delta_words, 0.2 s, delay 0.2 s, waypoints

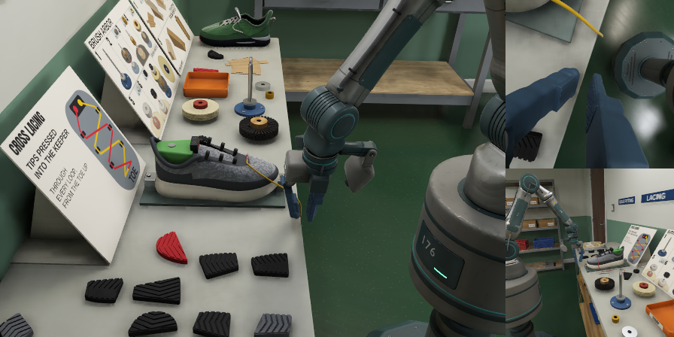R 125 627 815, -6 98 18, 100 5 4, 15. Base. Camera 1502, 1 54 84, 100 -2 0

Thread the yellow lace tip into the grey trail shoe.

R right 40 down 10 away 20 tipaway 29 ccw 6 tipleft 8 B500500500
